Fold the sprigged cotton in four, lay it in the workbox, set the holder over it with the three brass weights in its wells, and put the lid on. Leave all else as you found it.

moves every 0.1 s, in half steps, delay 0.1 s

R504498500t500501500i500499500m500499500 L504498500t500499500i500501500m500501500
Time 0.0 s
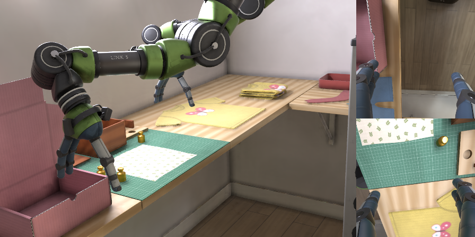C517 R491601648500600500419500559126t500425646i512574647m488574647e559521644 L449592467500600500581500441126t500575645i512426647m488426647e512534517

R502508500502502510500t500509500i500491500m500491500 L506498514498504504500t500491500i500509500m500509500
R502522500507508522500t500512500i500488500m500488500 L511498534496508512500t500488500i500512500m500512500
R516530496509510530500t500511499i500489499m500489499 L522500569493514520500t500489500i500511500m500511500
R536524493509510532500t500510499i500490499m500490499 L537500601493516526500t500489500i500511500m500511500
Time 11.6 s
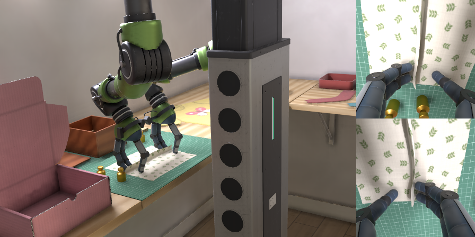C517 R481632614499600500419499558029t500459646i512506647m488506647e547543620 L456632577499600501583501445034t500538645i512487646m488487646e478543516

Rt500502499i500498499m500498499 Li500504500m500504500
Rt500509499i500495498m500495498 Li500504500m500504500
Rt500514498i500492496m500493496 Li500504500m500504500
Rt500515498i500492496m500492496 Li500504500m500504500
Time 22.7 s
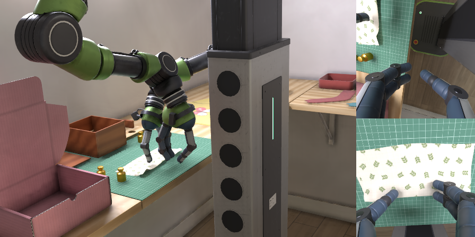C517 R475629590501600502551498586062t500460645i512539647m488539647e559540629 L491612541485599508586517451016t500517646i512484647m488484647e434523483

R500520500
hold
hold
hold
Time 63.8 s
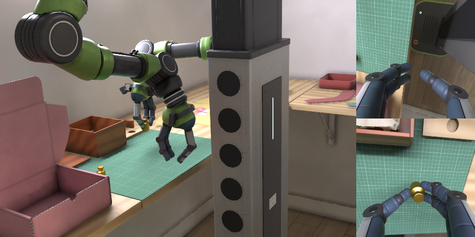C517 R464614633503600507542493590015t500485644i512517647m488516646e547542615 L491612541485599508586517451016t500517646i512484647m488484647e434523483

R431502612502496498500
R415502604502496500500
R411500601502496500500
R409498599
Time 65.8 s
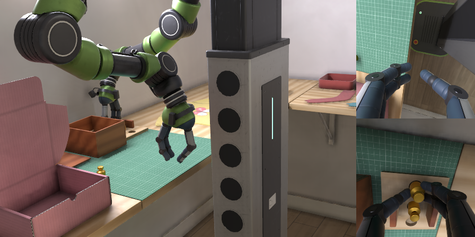C517 R429628676503600508537492593015t500485644i512517647m488516646e498534644 L491612541485599508586517451016t500517646i512484647m488484647e434523483

hold
R502500500
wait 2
Rt500516493i500484493m500485494
Rt500505498i500494498m500495498
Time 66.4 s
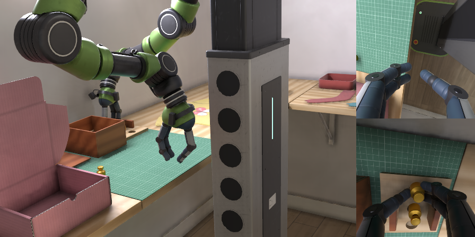C517 R429629676503600508537492593015t500484645i512517647m488516646e498533645 L491612541485599508586517451016t500517646i512484647m488484647e434523483

Rt500499500i500501500m500501500
Rt500498500i500502500m500502500
Rt500498500i500503500m500503500
Rt500497500i500504500m500504500
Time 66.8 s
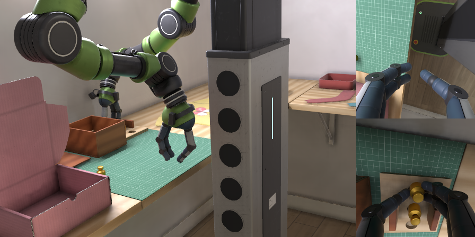C517 R429629676503600508537492593020t500481645i512519647m488519647e498533645 L491612541485599508586517451016t500517646i512484647m488484647e434523483

Rt500493500i500506500m500507500
Rt500492501m500505500
Rt500492501i500503500
Rt500494501i500501500
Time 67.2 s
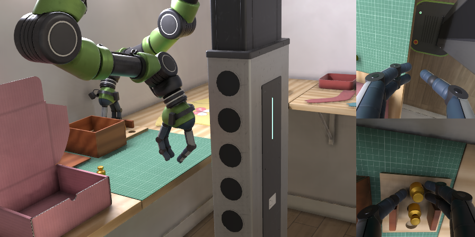C517 R429629676503600508537492593032t500475645i512525647m488524647e498533645 L491612541485599508586517451016t500517646i512484647m488484647e434523483

Rt500495501
hold
R502498500
R502480500
R502458498
R508438492t500501500
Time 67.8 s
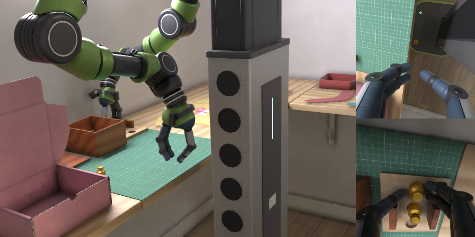C517 R429627676503600508537492593037t500471646i512525647m488524647e499534644 L491612541485599508586517451016t500517646i512484647m488484647e434523483

R517432481t500503500
R541450457500502500500
R562470434
R584488414500504500500t500501500
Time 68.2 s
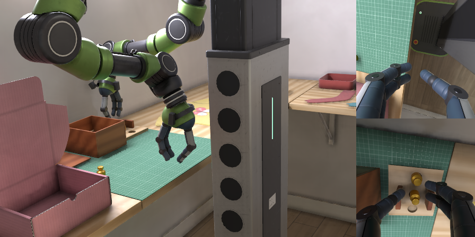C517 R433617672503600508537491592034t500473646i512525647m488524647e510539636 L491612541485599508586517451016t500517646i512484647m488484647e434523483

R595492405
R601494401500504500500
R601494401
R597494399500504500500
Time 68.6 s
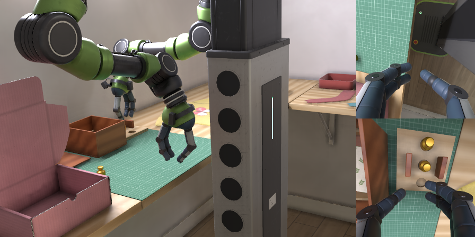C517 R449615655503600508539491592034t500474646i512525647m488524647e530544622 L491612541485599508586517451016t500517646i512484647m488484647e434523483

R587494395
R563496386498504500500
R535500379498504500500
R500502376
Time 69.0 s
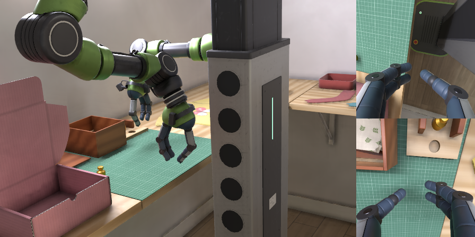C517 R462615636503600508541491591034t500474646i512525647m488525647e548542615 L491612541485599508586517451016t500517646i512484647m488484647e434523483

R475502379500504500500
R457500379498504500500
R449498379498504500500
R445498380
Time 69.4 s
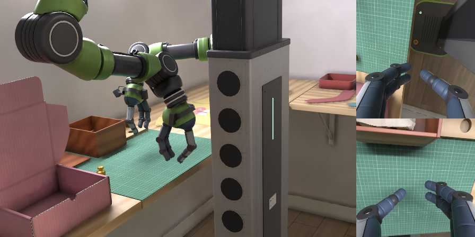C517 R458615615504600509543490590034t500474646i512525647m488525647e548543620 L491612541485599508586517451016t500517646i512484647m488484647e434523483

R442498378498504500500
R440500378
R440502376498504502500
R442500376
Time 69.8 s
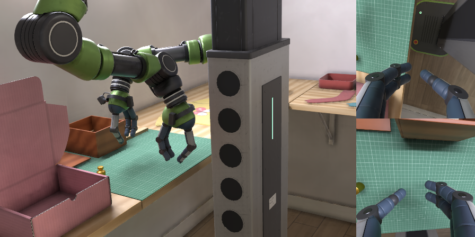C517 R449615593504599509545490589034t500474646i512525647m488525647e535544621 L491612541485599508586517451016t500517646i512484647m488484647e434523483

R444498378498504502500
R449498381
R453504391498504500500
R466520423
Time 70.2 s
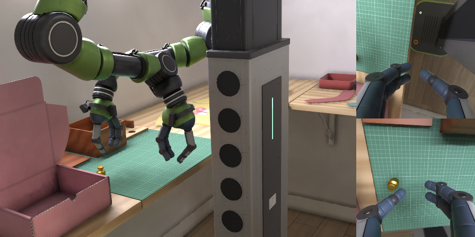C517 R439615572504600509547490588034t500474646i512525647m488525647e521543615 L491612541485599508586517451016t500517646i512484647m488484647e434523483

R481534457
R494530484
hold
hold
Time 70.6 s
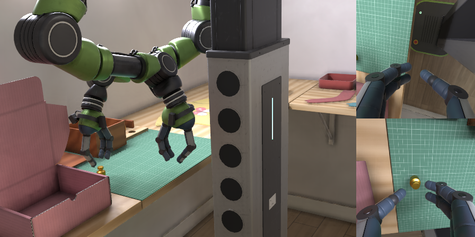C517 R435620564505600509548490587034t500474646i512525647m488525647e516542612 L491612541485599508586517451016t500517646i512484647m488484647e434523483

hold
hold
hold
hold
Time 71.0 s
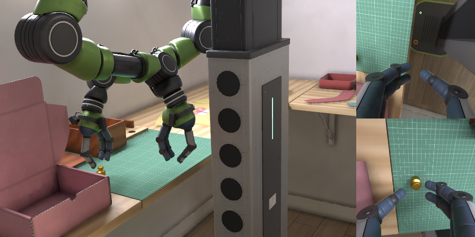C517 R435620564504600508548491587034t500474646i512525647m488525647e516542612 L491612541485599508586517451016t500517646i512484647m488484647e434523483

R504512500t500497500i500503500m500503500
R504526502
R504536500m500503500
R502538500
